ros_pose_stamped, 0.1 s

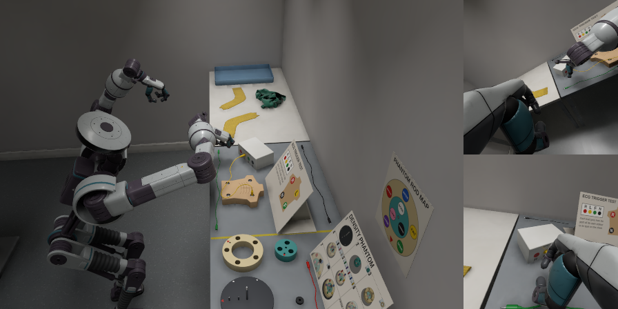R 768 273 96, 17 31 -94, 86 -51 -1, 9, tips 25 37 133, 26 79 135, 9 54 93. L 429 495 334, 0 0 -100, -100 -1 0, 9, tips 24 -37 133, 26 -79 135, 8 -54 93. Base. Camera 418 -1527 1357, 17 79 -59, 97 -24 -3
right_pose: {position: {x: 0.7685, y: 0.2735, z: 0.0955}, orientation: {x: -0.856, y: -0.487, z: -0.150, w: 0.094}}
right_gripper: {position: 0.0094}
right_thumb: {thumb_x: 0.0245, thumb_y: 0.0371, thumb_z: 0.1335}
right_index: {index_x: 0.0260, index_y: 0.0795, index_z: 0.1351}
right_middle: {middle_x: 0.0087, middle_y: 0.0542, middle_z: 0.0927}
left_pose: {position: {x: 0.4287, y: 0.4955, z: 0.3340}, orientation: {x: -0.709, y: 0.705, z: -0.001, w: 0.002}}
left_gripper: {position: 0.0088}
left_thumb: {thumb_x: 0.0245, thumb_y: -0.0374, thumb_z: 0.1327}
left_index: {index_x: 0.0262, index_y: -0.0793, index_z: 0.1351}
left_middle: {middle_x: 0.0080, middle_y: -0.0540, middle_z: 0.0929}
base: {forward: 0.0000, left: 0.0000, turn_left: 0.000}

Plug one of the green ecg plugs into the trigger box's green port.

right_pose: {position: {x: 0.7480, y: 0.2935, z: 0.0766}, orientation: {x: -0.803, y: -0.566, z: -0.150, w: 0.109}}
right_thumb: {thumb_x: 0.0245, thumb_y: 0.0373, thumb_z: 0.1335}
right_index: {index_x: 0.0260, index_y: 0.0802, index_z: 0.1351}
right_middle: {middle_x: 0.0087, middle_y: 0.0544, middle_z: 0.0922}
left_pose: {position: {x: 0.4292, y: 0.4956, z: 0.3343}, orientation: {x: -0.709, y: 0.705, z: -0.001, w: 0.002}}
base: {forward: -0.0001, left: 0.0000, turn_left: 0.000}
